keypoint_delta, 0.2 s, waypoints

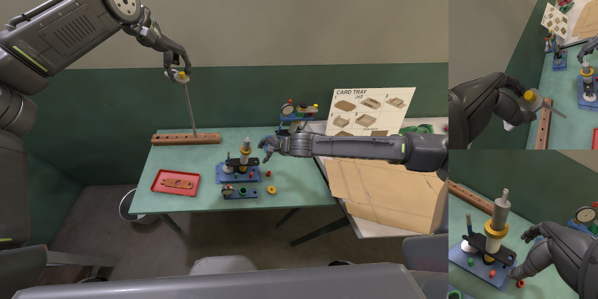R 161 494 388, -29 96 1, -4 -2 100, 64, tips 13 1 105, 20 78 106, 6 78 106, -9 34 56, -18 33 50. L -141 217 485, 0 100 -1, -68 0 -73, 35, tips 14 -14 105, 20 -61 105, 6 -61 105, -8 -36 47, -18 -35 43. Base. Head -3 50. Camera 687, 0 77 64, 100 0 0

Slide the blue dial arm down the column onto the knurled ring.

R509510471500499495500500504t500500500i500500500m500500500r500500500l500500500 L500498499511500512490500490t504461485i497519494m499517493r500501500l500500500 B500500500 E500500
